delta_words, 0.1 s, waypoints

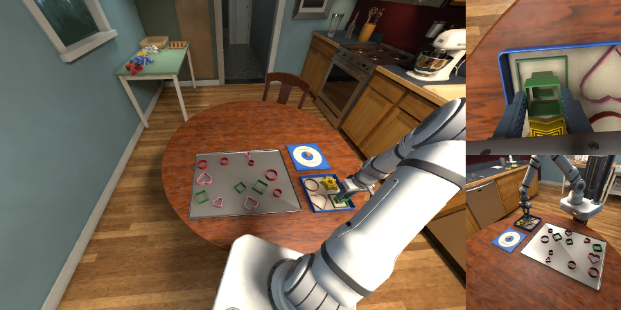R 543 696 351, 0 100 0, -100 0 -8, 38. Base. Camera 1517, 0 75 66, 100 0 0

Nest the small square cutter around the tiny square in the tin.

R down 11 away 1 tipaway 0 close 4 B500500500
